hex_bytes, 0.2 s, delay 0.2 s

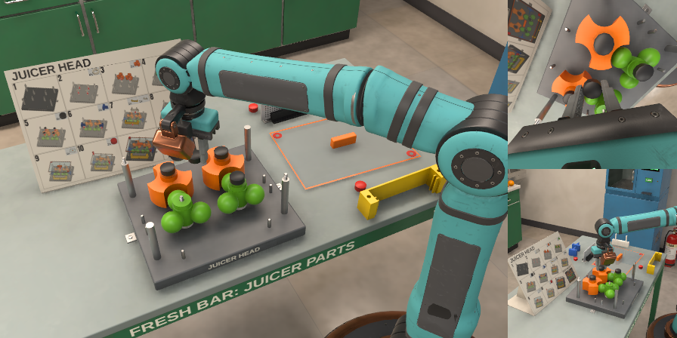R -140 732 833, 1 100 1, 94 0 -35, 32. Base. Camera 884, -1 68 73, 100 1 0

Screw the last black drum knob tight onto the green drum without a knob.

6DB79483580380F410D9B800800800
